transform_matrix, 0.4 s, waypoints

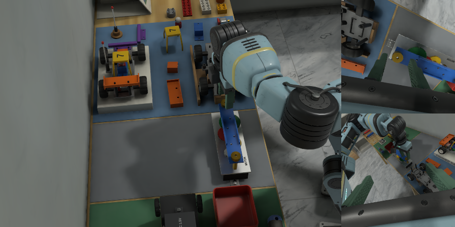R 409 -38 1156, 15 87 -48, 97 -22 -10, 110. L 485 258 892, 0 0 -100, -46 89 0, 44. Base. Camera 373 1171 1887, 18 -63 -75, -97 -23 -5
right matrix: 0.190 0.971 0.146 0.409 0.451 -0.219 0.865 -0.038 0.872 -0.098 -0.479 1.156; gripper: 0.110
left matrix: -0.887 -0.462 -0.002 0.485 -0.462 0.887 -0.004 0.258 0.004 -0.002 -1.000 0.892; gripper: 0.044
base: 0.000 0.000 0.000

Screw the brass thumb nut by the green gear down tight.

left matrix: -0.488 -0.871 -0.052 0.472 -0.864 0.491 -0.111 0.275 0.122 -0.009 -0.992 0.929
